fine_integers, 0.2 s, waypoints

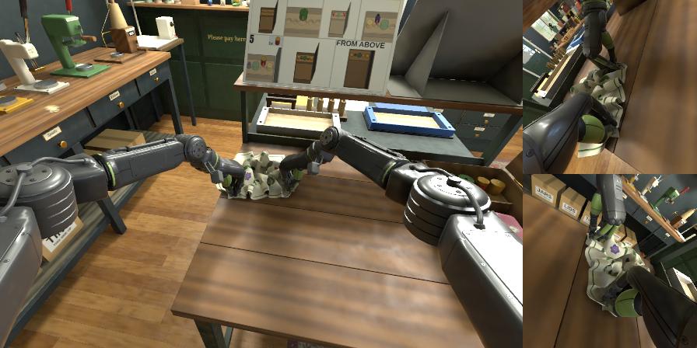R 666 -75 15, 0 -1 -100, 50 87 -1, 0, tips 13 47 123, 21 49 125, 2 46 125, -12 47 122, -28 49 109. L 635 100 15, 1 1 -100, -59 81 0, 0, tips 12 -43 124, 20 -51 125, 3 -52 126, -13 -47 122, -28 -49 109. Base. Head 0 40. Camera 107 26 538, 76 -1 -64, 0 -100 2
66584,-7454,1469,8138,30286,-175,0,1284,4714,12281,2135,4934,12533,249,4606,12491,-1241,4706,12188,-2782,4889,10922,63514,10047,1548,-9622,29753,151,0,1237,-4263,12430,2009,-5084,12463,271,-5195,12593,-1277,-4697,12181,-2788,-4907,10887,0,0,0,-7,6994

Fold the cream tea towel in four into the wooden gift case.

66574,-7582,1039,8147,30293,-234,0,1903,7139,10986,1918,3346,11802,471,3854,12102,-1239,4780,12186,-2768,4965,10920,63460,10129,1105,-9624,29799,230,0,1889,-7279,10967,1970,-3696,11881,465,-4070,12060,-1276,-4767,12178,-2779,-4903,10887,4,5,2,-7,7001
